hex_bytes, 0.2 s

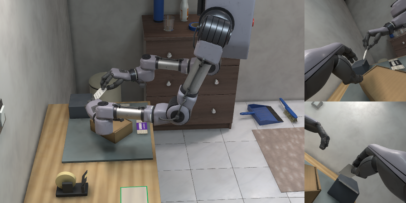R -229 1091 1833, -74 64 -21, -61 -77 -17, 0, tips 15 42 124, 21 52 126, 5 54 125, -11 48 121, -28 49 109. L -239 1116 1663, -11 73 67, 36 66 -66, 50, tips 15 -15 125, 23 -79 125, 5 -80 125, -14 -80 121, -35 -80 110. Base. Camera 1261, 0 54 84, 100 0 0

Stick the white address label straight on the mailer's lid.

9A37BB7DF8009566FFFEB8008008008008008008008008008008008008008008008008008008008008007A9800800800800800800800800800800800800800800800800800800
